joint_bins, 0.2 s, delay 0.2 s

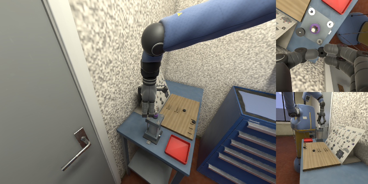R joints 129 18 -106 126 -65 27 13, 530 42 236, 1 0 -100, -99 -12 -1, 11, tips 0 -19 159, 15 13 160, -15 16 160. Torso joints 635. Base. Camera 143 14 620, 81 17 -56, 20 -98 0

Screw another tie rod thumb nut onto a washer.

123 129 124 127 128 122 125 0 128 128 128 128 128 128 128 128 128 128 128 128 128
